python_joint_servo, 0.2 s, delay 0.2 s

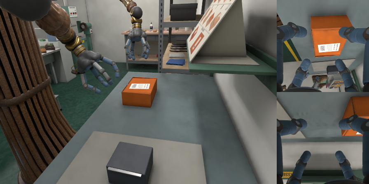R joints 38 82 -130 143 20 -96 79, 494 -134 179, 61 -8 -79, 64 63 44, 100, tips 0 -59 179, 59 0 179, 0 60 179, -59 0 179. L joints 60 100 -118 116 102 -41 -97, 598 238 215, 6 -38 -92, 78 59 -20, 99, tips 0 59 179, 59 0 178, 0 -60 179, -60 0 178. Torso joints 470. Base. Camera 757 -877 500, -13 89 -44, 99 13 -4
right.servo_j([0.656, 1.431, -2.273, 2.503, 0.342, -1.668, 1.385])
right.gripper.move(0.100)
right.move_thumb(0.000, -0.059, 0.179)
right.move_index(0.059, 0.000, 0.179)
right.move_middle(0.000, 0.060, 0.179)
right.move_ring(-0.059, 0.000, 0.179)
left.servo_j([1.056, 1.739, -2.065, 2.021, 1.780, -0.710, -1.693])
left.gripper.move(0.099)
left.move_thumb(0.000, 0.059, 0.179)
left.move_index(0.059, 0.000, 0.178)
left.move_middle(0.000, -0.060, 0.179)
left.move_ring(-0.060, 0.000, 0.178)
torso.move(0.470)
base.move(0.000, 0.000, 0.000)

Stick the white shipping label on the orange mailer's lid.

finish()
